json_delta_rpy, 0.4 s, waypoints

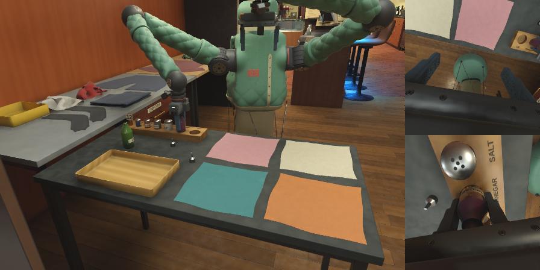R 602 -416 59, 0 0 -100, -96 29 0, 44. L 678 -79 403, 0 0 -100, -29 -96 0, 110. Base. Camera 1753 -198 525, -91 -9 -41, -8 100 -5

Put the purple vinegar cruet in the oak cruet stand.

{"right": {"position": {"x": 0.6, "y": 0.3, "z": -5.1}, "rotation": {"roll": -0.1, "pitch": 0.0, "yaw": 0.0}, "grip": 0.34}, "left": {"position": {"x": 0.1, "y": 0.1, "z": -0.1}}}
